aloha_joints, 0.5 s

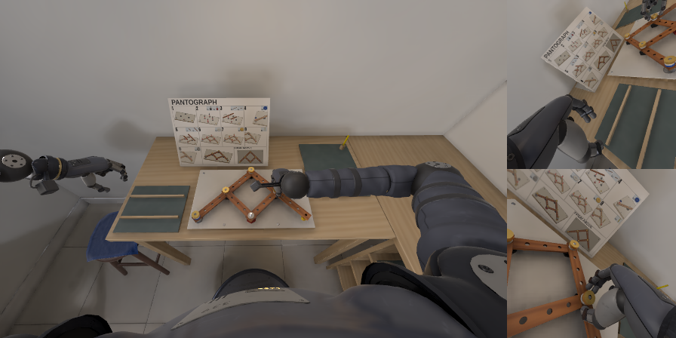R joints 58 47 -91 126 21 -84 91, 441 -150 71, -1 -1 -100, 100 -10 -1, 30, tips 15 24 124, 24 70 126, 7 69 125, -10 40 65, -22 39 59. L joints 100 80 -118 95 116 -42 -43, 501 412 152, 0 0 -100, -74 68 0, 41, tips 15 -19 124, 24 -75 125, 6 -75 125, -10 -40 65, -21 -39 59. Torso joints 737. Base. Head -9 53. Camera 123 -12 640, 60 -9 -80, -15 -99 0
[1.750, 1.402, -2.058, 1.655, 2.029, -0.725, -0.756, 0.43, 0.015, -0.019, 0.124, 0.024, -0.075, 0.125, 0.006, -0.075, 0.125, -0.010, -0.040, 0.065, -0.021, -0.039, 0.059, 1.012, 0.821, -1.581, 2.204, 0.371, -1.461, 1.583, 0.32, 0.015, 0.024, 0.124, 0.024, 0.070, 0.126, 0.007, 0.069, 0.125, -0.010, 0.040, 0.065, -0.022, 0.039, 0.059, 0.737, 0.000, 0.000, 0.000, -0.149, 0.921]

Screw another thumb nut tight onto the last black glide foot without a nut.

[1.750, 1.401, -2.058, 1.654, 2.029, -0.724, -0.757, 0.43, 0.015, -0.019, 0.124, 0.024, -0.075, 0.125, 0.006, -0.075, 0.125, -0.010, -0.040, 0.065, -0.021, -0.039, 0.059, 1.284, 1.017, -1.826, 2.094, 0.830, -0.644, 0.551, 0.32, 0.015, 0.024, 0.124, 0.024, 0.069, 0.126, 0.007, 0.069, 0.125, -0.010, 0.040, 0.066, -0.021, 0.039, 0.060, 0.737, 0.000, 0.000, 0.000, -0.148, 0.921]
